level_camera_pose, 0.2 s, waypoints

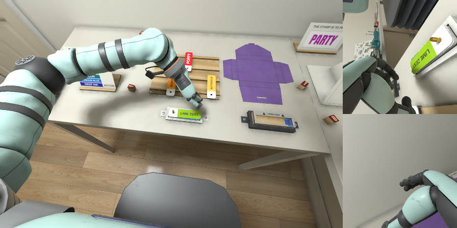R 196 107 282, -62 42 67, 72 -3 69, 81, tips 13 -10 103, 18 89 104, 3 90 105. L 72 403 260, 53 83 17, -37 5 93, 23, tips 13 -15 91, 14 -64 92, 5 -37 62. Base. Camera 459, -3 90 44, 100 3 0
R549527320438542567572497569081t500500500i500500500m500500500 L518601315553583517463505593023t500500500i500500500m500500500 B500500500

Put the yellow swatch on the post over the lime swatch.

L523601321545583533437504577023t500501500i499500500
